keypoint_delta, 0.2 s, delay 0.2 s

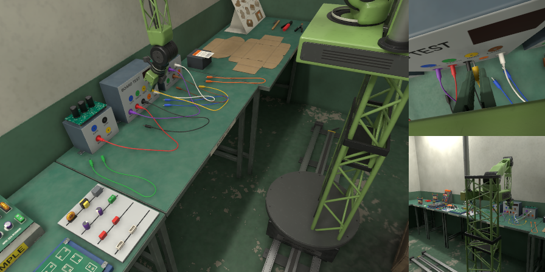R -294 681 1138, -43 87 24, 47 -1 88, 12. Base. Camera 790, -3 65 76, 100 5 0

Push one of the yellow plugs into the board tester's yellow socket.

R497500499503500505498500496 B500500500
